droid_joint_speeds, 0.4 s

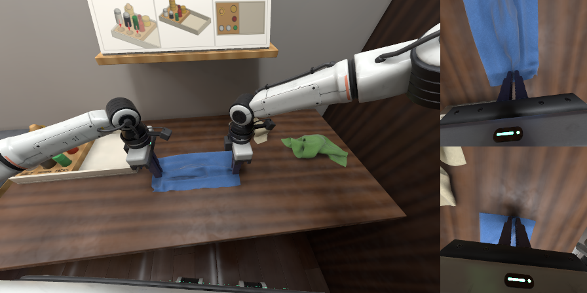R joints 106 7 -129 85 113 -55 146, 472 -34 815, 0 2 -100, -99 -16 0, 10. L joints 62 51 -70 106 -107 91 -29, 442 241 815, 1 -2 -100, -99 -16 0, 7. Torso joints 338. Base. Head 3 49. Camera 148 4 1304, 66 3 -75, 5 -100 0

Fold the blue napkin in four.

[0.02, 0.02, -0.01, 0.07, -0.02, 0.02, 0.04, 0.76, -0.01, 0.02, 0.00, 0.06, 0.00, 0.00, 0.03, 0.74, 0.000, 0.000, 0.000, 0.000, 0.00, 0.00]
